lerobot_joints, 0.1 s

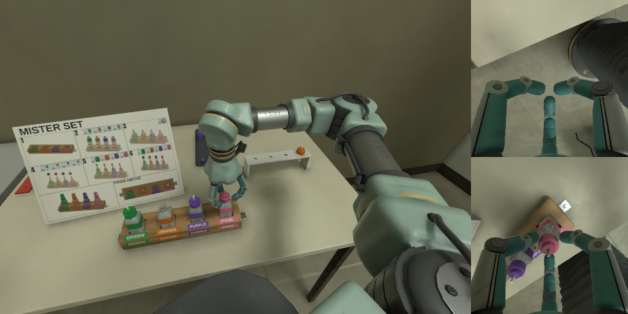R joints 89 47 -88 118 -127 112 38, 434 -213 116, 0 -1 -100, -100 6 0, 37, tips 0 -27 146, 23 13 147, -23 13 146. L joints 94 59 -76 122 -126 130 -84, 398 288 206, 0 0 -100, -19 -98 0, 15, tips 0 16 132, 14 -8 132, -14 -8 132. Torso joints 286. Base. Camera 98 -44 571, 66 -40 -64, -52 -86 0
{"right_j1.pos": 89.4, "right_j2.pos": 47.4, "right_j3.pos": -88.3, "right_j4.pos": 118.4, "right_j5.pos": -126.6, "right_j6.pos": 111.5, "right_j7.pos": 38.3, "right_grip.pos": 26, "right_thumb_x.pos": 0.0, "right_thumb_y.pos": -26.8, "right_thumb_z.pos": 146.1, "right_index_x.pos": 23.2, "right_index_y.pos": 13.0, "right_index_z.pos": 146.5, "right_middle_x.pos": -23.3, "right_middle_y.pos": 13.3, "right_middle_z.pos": 146.4, "left_j1.pos": 94.4, "left_j2.pos": 59.4, "left_j3.pos": -76.3, "left_j4.pos": 122.1, "left_j5.pos": -126.1, "left_j6.pos": 130.4, "left_j7.pos": -83.7, "left_grip.pos": 11, "left_thumb_x.pos": 0.0, "left_thumb_y.pos": 15.5, "left_thumb_z.pos": 132.2, "left_index_x.pos": 13.8, "left_index_y.pos": -7.5, "left_index_z.pos": 132.5, "left_middle_x.pos": -13.6, "left_middle_y.pos": -7.5, "left_middle_z.pos": 132.4, "t1.pos": 285.8, "forward.pos": 0.0, "left.pos": 0.0, "turn_left.pos": 0.0}

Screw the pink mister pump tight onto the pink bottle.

{"right_j1.pos": 93.4, "right_j2.pos": 47.5, "right_j3.pos": -93.6, "right_j4.pos": 118.3, "right_j5.pos": -122.9, "right_j6.pos": 106.5, "right_j7.pos": 4.6, "right_grip.pos": 27, "right_thumb_x.pos": 0.0, "right_thumb_y.pos": -26.3, "right_thumb_z.pos": 146.1, "right_index_x.pos": 22.6, "right_index_y.pos": 13.0, "right_index_z.pos": 146.4, "right_middle_x.pos": -23.5, "right_middle_y.pos": 13.3, "right_middle_z.pos": 146.4, "left_j1.pos": 94.4, "left_j2.pos": 59.4, "left_j3.pos": -76.3, "left_j4.pos": 122.1, "left_j5.pos": -126.1, "left_j6.pos": 130.4, "left_j7.pos": -83.7, "left_grip.pos": 11, "left_thumb_x.pos": 0.0, "left_thumb_y.pos": 15.3, "left_thumb_z.pos": 132.3, "left_index_x.pos": 13.7, "left_index_y.pos": -7.4, "left_index_z.pos": 132.6, "left_middle_x.pos": -13.8, "left_middle_y.pos": -7.7, "left_middle_z.pos": 132.6, "t1.pos": 285.8, "forward.pos": 0.0, "left.pos": 0.3, "turn_left.pos": 0.0}
